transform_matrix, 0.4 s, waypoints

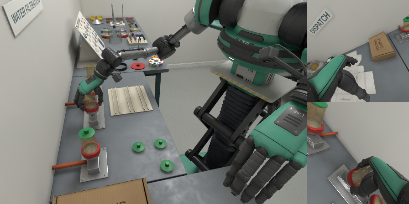R 553 -323 89, 1 -9 -100, 100 -7 2, 53, tips 15 13 124, 21 81 126, 4 81 126, -13 75 122, -28 77 109. L 440 270 287, 1 0 -100, -100 0 -1, 96, tips 15 12 123, 21 -106 124, 4 -106 125, -13 -107 122, -28 -104 102. Camera 714 330 585, -48 -64 -60, -82 57 3
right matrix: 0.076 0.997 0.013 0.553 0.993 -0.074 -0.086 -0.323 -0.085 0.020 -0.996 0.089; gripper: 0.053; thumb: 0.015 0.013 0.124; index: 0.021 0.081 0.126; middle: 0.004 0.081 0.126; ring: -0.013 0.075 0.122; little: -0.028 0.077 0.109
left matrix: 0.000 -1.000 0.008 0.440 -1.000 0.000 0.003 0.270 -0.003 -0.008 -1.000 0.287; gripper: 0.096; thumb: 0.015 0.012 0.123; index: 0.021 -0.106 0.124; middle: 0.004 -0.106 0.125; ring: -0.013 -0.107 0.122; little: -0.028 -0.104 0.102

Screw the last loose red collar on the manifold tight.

right matrix: 0.840 0.539 -0.065 0.556 0.535 -0.842 -0.067 -0.324 -0.091 0.021 -0.996 0.089; gripper: 0.039; thumb: 0.017 0.026 0.123; index: 0.020 0.072 0.125; middle: 0.004 0.074 0.124
